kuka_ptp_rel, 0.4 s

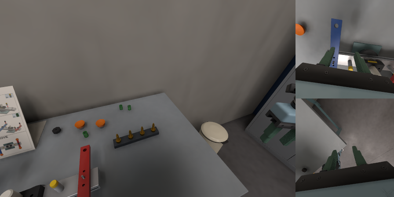R joints 135 77 -99 119 -80 97 -128, 399 -384 218, 0 0 -100, -15 -99 0, 45. L joints 121 103 -93 124 91 -96 36, 304 505 157, -1 0 -100, 28 -96 -1, 58. Torso joints 433. Base. Camera 187 0 537, 79 0 -61, 0 -100 0

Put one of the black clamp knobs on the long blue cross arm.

R: PTP_REL {A1 0.17, A2 -0.06, A3 0.12, A4 -0.07, A5 0.11, A6 0.15, A7 0.01}
L: PTP_REL {A1 -3.56, A2 -15.34, A3 -0.82, A4 -14.17, A5 -0.65, A6 4.59, A7 -3.01}
SET_torso({t1 -1.0})
